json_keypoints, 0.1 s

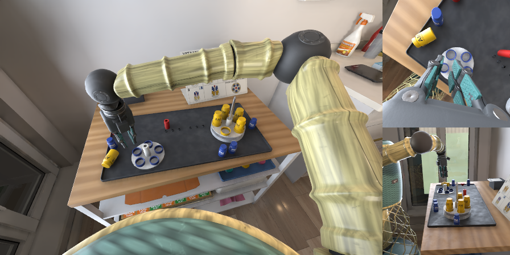R 411 358 939, 6 10 -99, 80 -60 -1, 22. Camera 128 23 1373, 67 20 -71, 29 -96 0
{"arm": {"points": [404.3, 346.1, 1058.3, 394.4, 370.5, 939.3, 428.2, 345.0, 938.8]}}

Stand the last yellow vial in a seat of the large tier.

{"arm": {"points": [403.4, 346.6, 1057.7, 394.1, 371.8, 938.9, 427.7, 346.1, 938.3]}}
